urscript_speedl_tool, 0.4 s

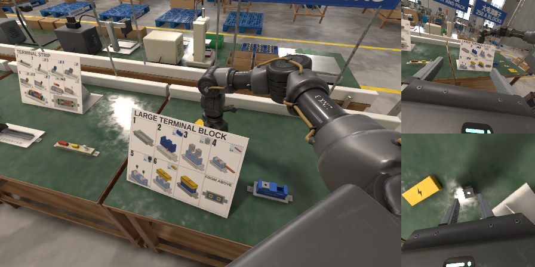R 68 611 571, 11 99 8, 58 0 -82, 42. L -530 335 38, 58 10 81, 81 -4 -58, 110. Head -29 46. Camera 1507, 0 72 70, 100 0 0

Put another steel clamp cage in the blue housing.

speedl(in_tool([0.001, 0.006, 0.079, 0.02, 0.01, -0.02]), a=5) # right
rq_move(223) # right
speedl(in_tool([0.000, 0.000, 0.000, 0.00, 0.00, 0.00]), a=5) # left
rq_move(0) # left
set_head([0.00, 0.00])
